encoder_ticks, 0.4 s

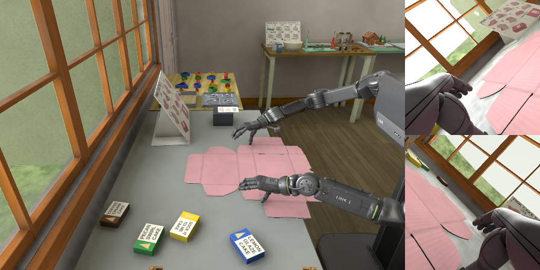R joints 47 45 -57 89 24 -26 40, 668 -188 35, 50 17 -85, 80 29 53, 81, tips 12 -10 102, 18 89 104, 3 90 105, -11 90 102, -24 88 86. L joints 41 42 -46 88 32 -28 25, 668 196 36, 50 -18 -85, -80 29 -53, 81, tips 13 5 104, 17 -88 105, 3 -90 106, -11 -90 102, -24 -88 86. Torso joints 701. Base. Camera 816 990 706, 3 -88 -48, -100 -3 -2
2588,2557,1395,3060,2325,1757,2498,81,12,-10,102,18,89,104,3,90,105,-11,90,102,-24,88,86,2513,2524,1522,3054,2411,1734,2334,81,13,5,104,17,-88,105,3,-90,106,-11,-90,102,-24,-88,86,701,0,0,2048

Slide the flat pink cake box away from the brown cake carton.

2586,2556,1396,3059,2324,1758,2499,81,16,-13,102,18,89,104,3,90,105,-11,90,102,-24,88,86,2500,2529,1531,3072,2400,1728,2344,81,14,6,104,17,-89,104,3,-90,105,-11,-90,102,-24,-88,86,701,0,0,2048
